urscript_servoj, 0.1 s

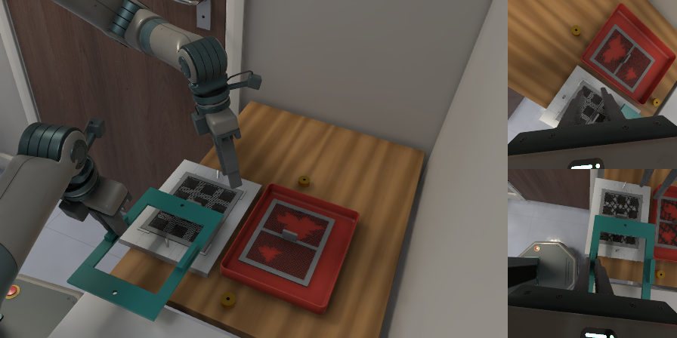R joints 48 17 -84 117 -133 81 12, 397 95 848, 4 34 -94, 99 -12 -1, 11. L joints 24 42 -35 114 41 -93 79, 552 300 844, 24 -3 -97, 59 -79 17, 42. Torso joints 810. Base. Camera 761 -406 1515, -17 73 -66, 96 27 6
servoj([0.8417, 0.2886, -1.4694, 2.0454, -2.3216, 1.4156, 0.2045]) # right
rq_move(233) # right
servoj([0.4113, 0.7378, -0.6102, 1.9863, 0.7135, -1.6194, 1.3815]) # left
rq_move(171) # left
set_torso([0.810])
set_base([0.000, 0.000, 0.0000])

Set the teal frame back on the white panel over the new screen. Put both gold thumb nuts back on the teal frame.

servoj([0.8503, 0.1514, -1.4738, 1.9251, -2.3455, 1.4193, 0.2148]) # right
rq_move(255) # right
servoj([0.4612, 0.6486, -0.4788, 1.7830, 0.7250, -1.7075, 1.6983]) # left
set_base([0.000, 0.000, 0.0002])
